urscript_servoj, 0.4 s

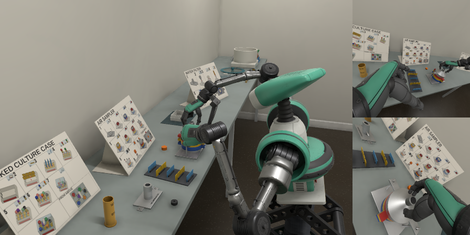R joints -20 131 39 108 114 -43 11, 548 -177 155, 1 -2 -100, 85 53 -1, 43, tips 15 17 124, 24 76 125, 6 76 125, -10 39 63, -22 39 59. L joints 32 59 40 119 110 -96 56, 378 295 317, -1 -82 -57, -100 1 0, 68, tips 15 9 124, 15 -103 125, 6 -44 74, -10 -40 66, -21 -39 60. Torso joints 174. Base. Camera 59 1373 828, 33 -87 -36, -94 -35 -1
servoj([-0.3474, 2.2836, 0.6807, 1.8919, 1.9851, -0.7547, 0.1990]) # right
rq_move(140) # right
set_thumb([0.015, 0.017, 0.124]) # right
set_index([0.024, 0.076, 0.125]) # right
set_middle([0.006, 0.076, 0.125]) # right
set_ring([-0.010, 0.039, 0.063]) # right
set_little([-0.022, 0.039, 0.059]) # right
servoj([0.5609, 1.0376, 0.6950, 2.0851, 1.9158, -1.6703, 0.9819]) # left
rq_move(75) # left
set_thumb([0.015, 0.009, 0.124]) # left
set_index([0.015, -0.103, 0.125]) # left
set_middle([0.006, -0.044, 0.074]) # left
set_ring([-0.010, -0.040, 0.066]) # left
set_little([-0.021, -0.039, 0.060]) # left
set_torso([0.174])
set_base([0.000, 0.000, 0.0000])

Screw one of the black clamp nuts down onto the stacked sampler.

servoj([-0.3378, 2.2833, 0.6918, 1.8827, 2.0008, -0.7753, 0.1901]) # right
rq_move(138) # right
set_index([0.023, 0.076, 0.125]) # right
set_ring([-0.010, 0.040, 0.066]) # right
set_little([-0.021, 0.039, 0.060]) # right
rq_move(76) # left
set_thumb([0.015, 0.010, 0.124]) # left
set_middle([0.006, -0.044, 0.073]) # left
set_little([-0.022, -0.039, 0.060]) # left
set_base([0.000, 0.000, -0.0002])
